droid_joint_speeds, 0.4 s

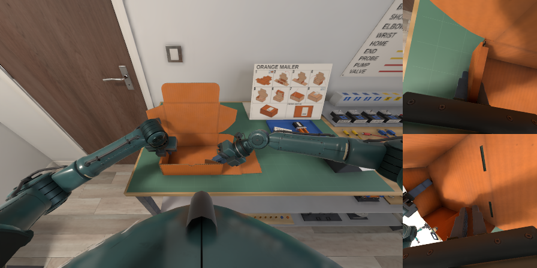R joints 70 46 -96 104 104 -38 41, 415 -47 879, -1 71 -71, 0 -71 -71, 12. L joints 43 35 -57 108 38 -92 57, 479 152 872, 34 1 -94, 1 -100 -1, 9. Torso joints 425. Base. Head 0 45. Camera 108 0 1355, 71 0 -70, 0 -100 0

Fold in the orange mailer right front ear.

[-0.23, 0.14, 0.41, -0.46, 0.50, -0.22, -0.78, 0.89, 0.00, 0.00, 0.00, 0.00, 0.00, 0.00, 0.00, 1.00, 0.000, 0.000, 0.000, 0.000, 0.00, 0.00]
